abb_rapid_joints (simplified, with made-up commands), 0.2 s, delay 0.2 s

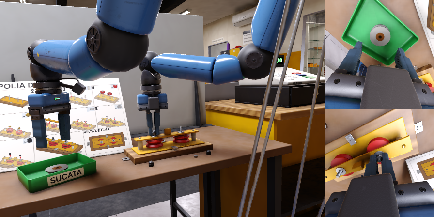R joints -17 13 87 0 -100 -126, 496 -86 79, 0 0 -100, 60 80 0, 12. L joints -1 24 76 0 -100 23, 579 205 103, 0 0 -100, 37 -93 0, 70. Torso joints 764. Base. Camera -65 460 245, 68 -72 -12, -73 -68 -5
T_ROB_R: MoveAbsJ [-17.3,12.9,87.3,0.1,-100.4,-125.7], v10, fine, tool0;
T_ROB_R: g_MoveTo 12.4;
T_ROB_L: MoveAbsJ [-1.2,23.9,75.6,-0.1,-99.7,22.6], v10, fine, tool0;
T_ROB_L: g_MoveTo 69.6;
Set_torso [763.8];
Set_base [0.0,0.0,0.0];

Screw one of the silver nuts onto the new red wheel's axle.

T_ROB_R: MoveAbsJ [-17.4,13.4,86.5,0.2,-100.2,-72.6], v20, fine, tool0;
T_ROB_R: g_MoveTo 0.4;
T_ROB_L: MoveAbsJ [-1.1,24.1,75.0,0.0,-99.4,22.5], v20, fine, tool0;
Set_base [-0.2,-0.1,0.0];
